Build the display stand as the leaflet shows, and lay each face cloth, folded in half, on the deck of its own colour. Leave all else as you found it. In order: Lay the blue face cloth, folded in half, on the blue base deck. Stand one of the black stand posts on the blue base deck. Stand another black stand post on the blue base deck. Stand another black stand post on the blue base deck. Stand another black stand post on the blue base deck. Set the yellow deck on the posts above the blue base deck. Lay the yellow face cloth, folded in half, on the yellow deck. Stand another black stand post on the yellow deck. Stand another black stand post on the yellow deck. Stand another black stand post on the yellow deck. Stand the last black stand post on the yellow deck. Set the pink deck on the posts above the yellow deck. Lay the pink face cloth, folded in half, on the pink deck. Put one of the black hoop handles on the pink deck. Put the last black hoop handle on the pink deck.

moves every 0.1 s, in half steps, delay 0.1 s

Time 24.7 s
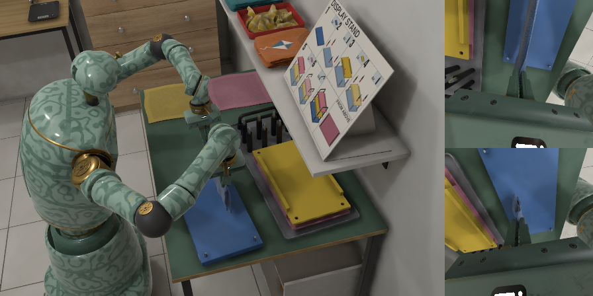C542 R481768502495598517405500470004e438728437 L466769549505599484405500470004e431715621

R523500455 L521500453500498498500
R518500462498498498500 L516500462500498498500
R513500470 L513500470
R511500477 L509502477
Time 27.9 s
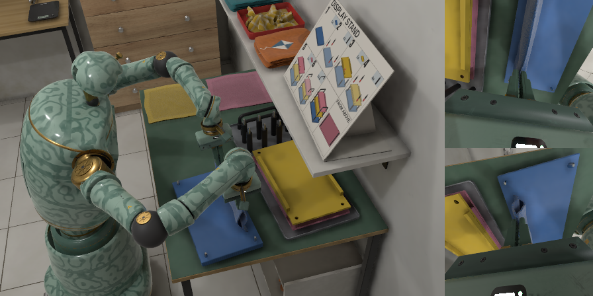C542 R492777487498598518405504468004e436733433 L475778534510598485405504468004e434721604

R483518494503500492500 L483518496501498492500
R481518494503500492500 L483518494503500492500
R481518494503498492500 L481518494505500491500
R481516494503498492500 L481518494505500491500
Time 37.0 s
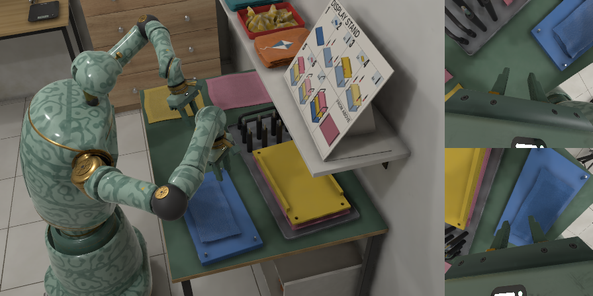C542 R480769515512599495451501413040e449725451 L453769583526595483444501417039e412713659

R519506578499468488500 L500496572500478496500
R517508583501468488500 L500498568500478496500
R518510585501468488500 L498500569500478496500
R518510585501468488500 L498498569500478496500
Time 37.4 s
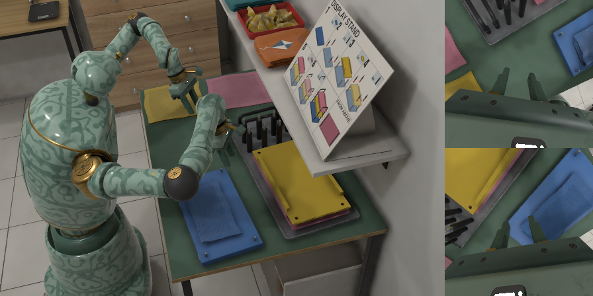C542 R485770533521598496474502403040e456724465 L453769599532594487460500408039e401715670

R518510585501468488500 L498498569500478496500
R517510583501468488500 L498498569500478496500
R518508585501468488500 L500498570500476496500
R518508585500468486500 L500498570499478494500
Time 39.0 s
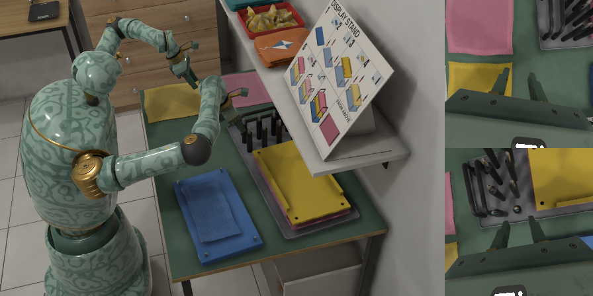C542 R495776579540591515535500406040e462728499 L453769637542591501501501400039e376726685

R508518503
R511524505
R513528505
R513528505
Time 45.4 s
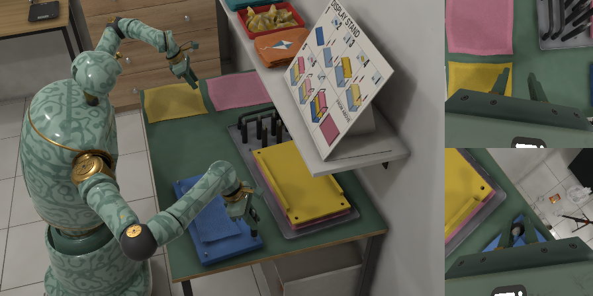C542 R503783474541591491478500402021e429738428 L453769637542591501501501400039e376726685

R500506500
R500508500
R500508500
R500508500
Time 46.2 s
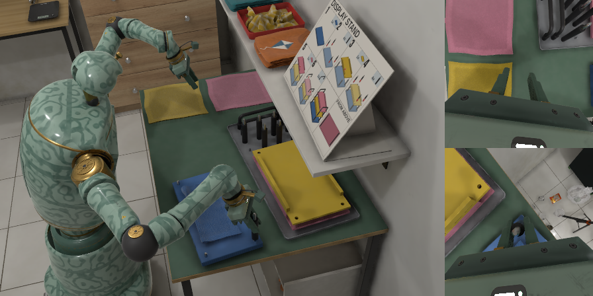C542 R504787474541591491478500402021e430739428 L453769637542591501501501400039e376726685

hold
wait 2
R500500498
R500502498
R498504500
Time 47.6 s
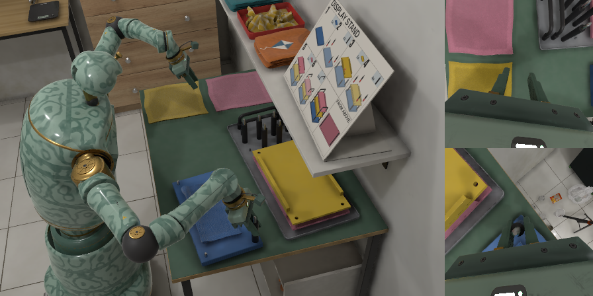C542 R504791474541591491478500402021e430740428 L453769637542591501501501400039e376726685

R500510498
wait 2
R502512500
R502516500
hold
R502518498
R502520498
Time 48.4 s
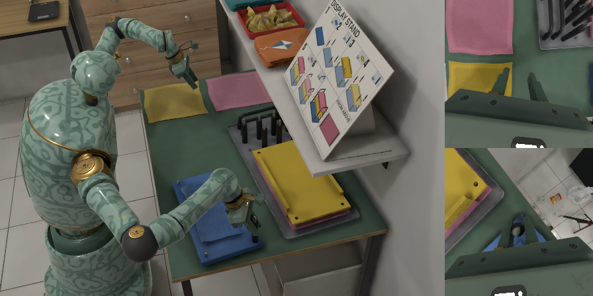C542 R504791474542590491478500402021e430740428 L452769637542591501501501400039e376726685

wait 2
R502516498
R502512498
R500508500
R500504500
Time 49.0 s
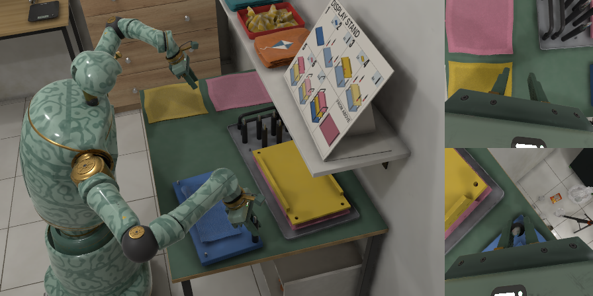C542 R504791474542591491478500402021e430740428 L453769637542591501501501400039e376726685

R500498500
R498496500
R498492500
hold
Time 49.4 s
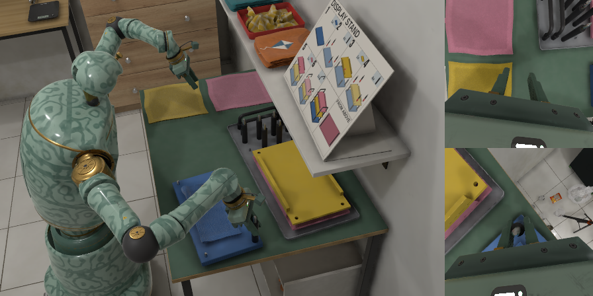C542 R504790474541591491478500402021e430740428 L453769637542591501501501400039e376726685

hold
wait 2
R498500500
R498504500
hold
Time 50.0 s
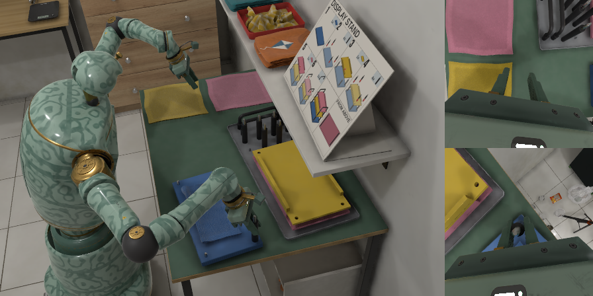C542 R504790474541591491478500402021e430740428 L453769637542591501501501400039e376726685

R500502498
hold
R500500500
hold
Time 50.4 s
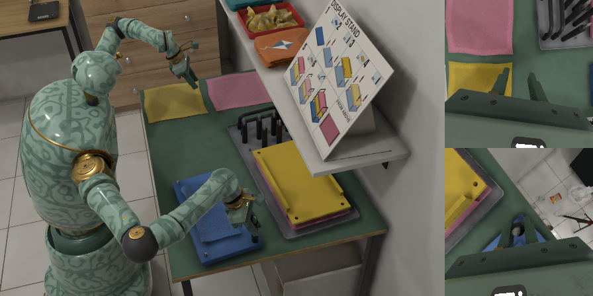C542 R504791474541591491478500402021e430740428 L453769637542591501501501400039e376726685

R498500500
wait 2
R500498500
R500494500
R498492500
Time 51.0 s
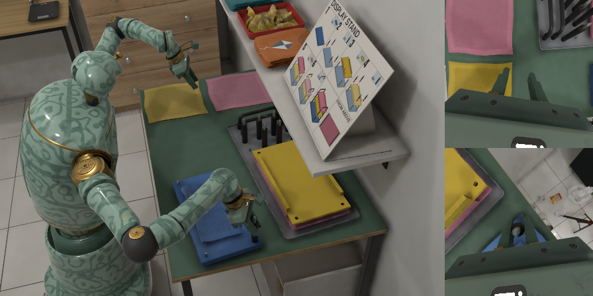C542 R504791474541591491478500402021e430740428 L453769637542591501501501400039e376726685

R498490500
R500490500
R500492500
R498492500
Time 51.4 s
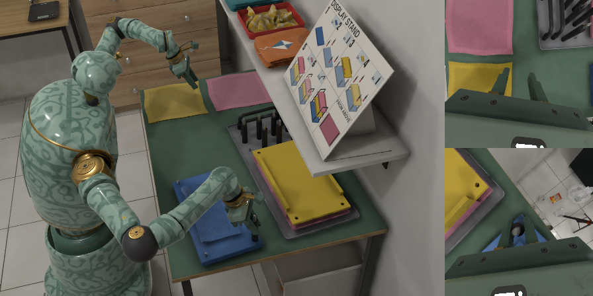C542 R504789474541591491478500402021e430740428 L453769637542591501501501400039e376726685

hold
hold
R500498500
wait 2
R498492500
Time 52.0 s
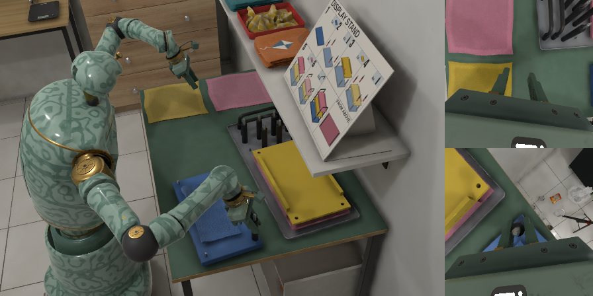C542 R504788474541591491478500402021e430739428 L453769637542591501501501400039e376726685

R498486500
R498482498
R500480498
R500482500
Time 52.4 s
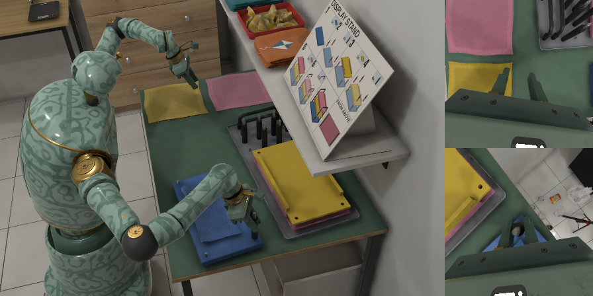C542 R504786474541591491479500402021e429739428 L453769637542591501501501400039e376726685

R498482500
R498484500
R498488500
R500494500
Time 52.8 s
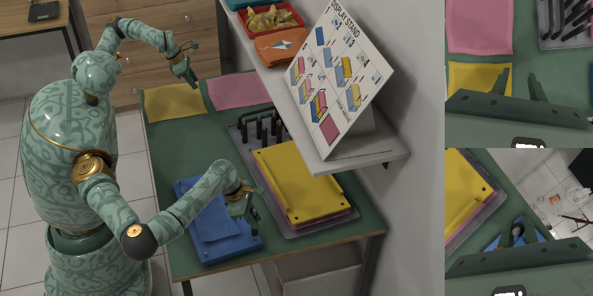C542 R504782474541591491479500402021e430738428 L453769637542591501501501400039e376726685

hold
hold
hold
R498502500
R498508500
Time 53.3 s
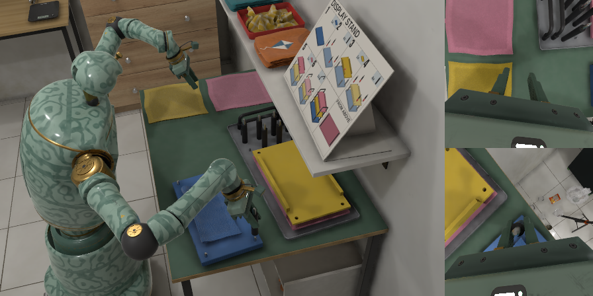C542 R504781474541591491478500402021e430738428 L453769637542591501501501400039e376726685

R498512498
R500516498
R500516500
R498514500
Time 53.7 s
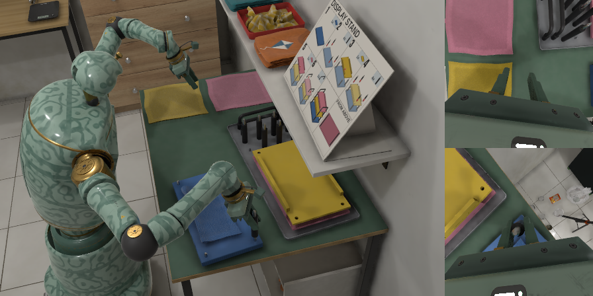C542 R504784474541591491478500402021e430738428 L453769637542591501501501400039e376726685

R498510500
R498508500
R500508500
R500510500
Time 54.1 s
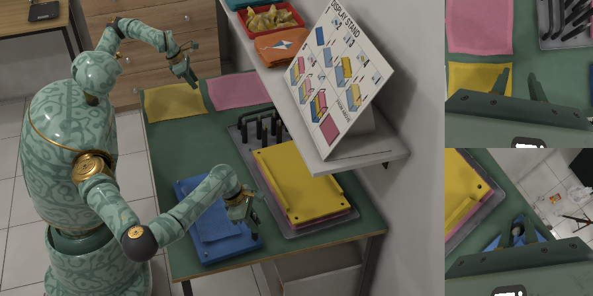C542 R504787474541591491478500402021e430739428 L453769637542591501501501400039e376726685

R500510500
R498508500
R498506500
R500506500
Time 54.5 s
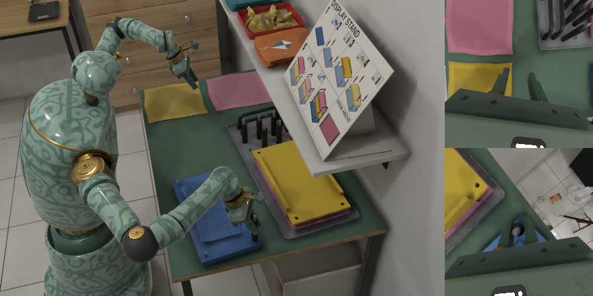C542 R504789474541591491478500402021e430740428 L453769637542591501501501400039e376726685

R500506500
hold
hold
R498502500
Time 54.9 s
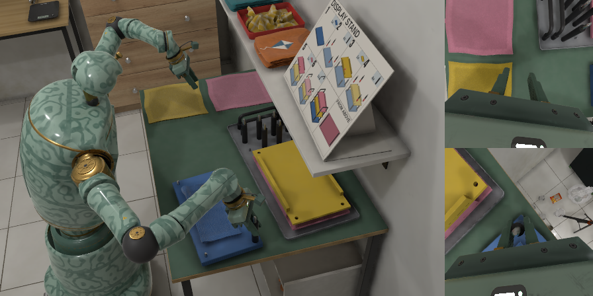C542 R504791474541591491478500402021e430740428 L453769637542591501501501400039e376726685

R500504500
R500508498
R500510498
R502514498
R502518498
R502522498
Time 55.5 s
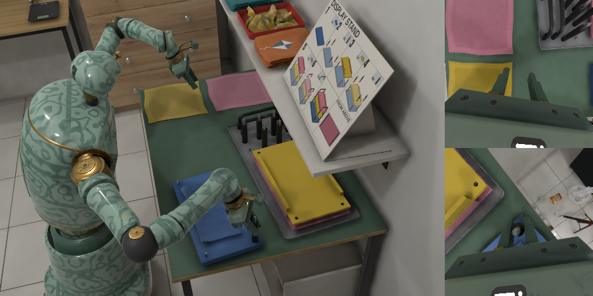C542 R504791474542591491478500402021e430740428 L452769637542591501501501400039e376726685

R504526498
R504528498
hold
R504530498
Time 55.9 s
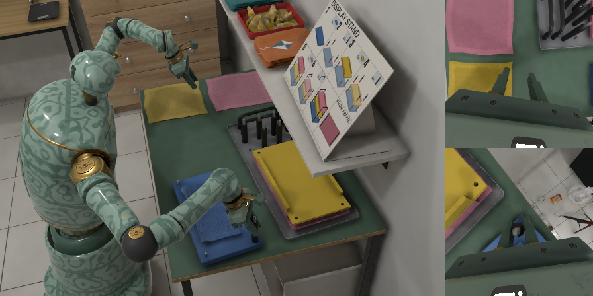C542 R504791474542590491478500402021e430740428 L452769637542591501501500400039e376726685

L504500498
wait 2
R504526498
R502522498
R502518498
R500514498
R500510500
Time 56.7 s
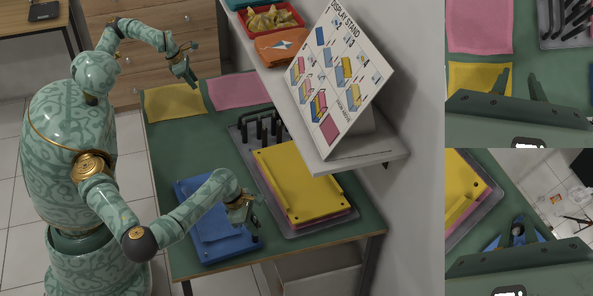C542 R504791474542590491478500402021e430741428 L452769637542591501501500400039e376726685

R500504500
R498502500
R498498500
R498496500
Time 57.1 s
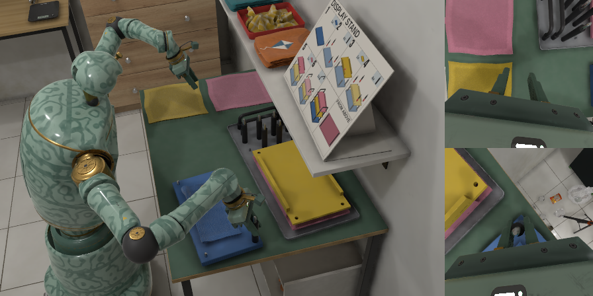C542 R504791474542590491478500402021e430741428 L453769637542591501501501400039e376726685

hold
R498498500
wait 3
R498502500
hold
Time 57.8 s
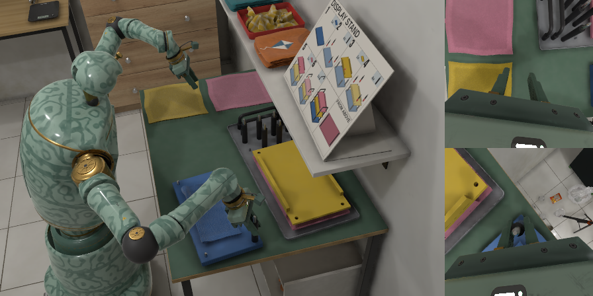C542 R504790474542591491478500402021e429740428 L453769637542591501501501400039e376726685

R500502500
R500502500
hold
hold
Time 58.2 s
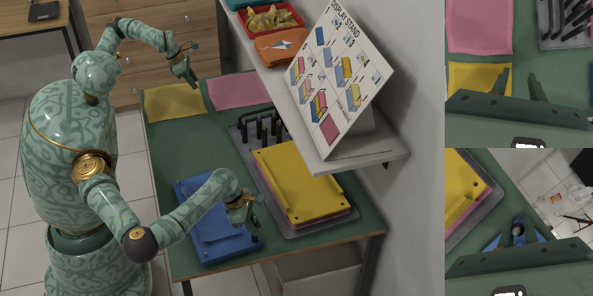C542 R504791474541591491478500402021e430740428 L453769637542591501501501400039e376726685

R498502500500500500517
hold
hold
hold
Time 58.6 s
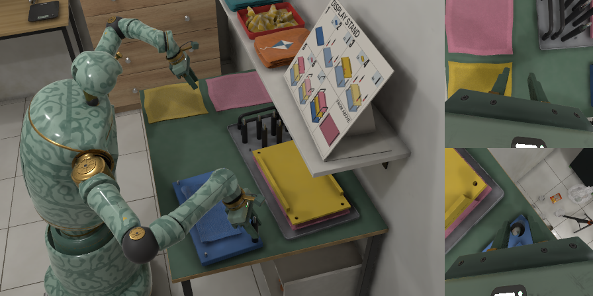C542 R504791474541591491478500402038e430741428 L453769637542591501501501400039e376726685

hold
hold
R498494500 L504500496500498500500
R494488501 L509500487
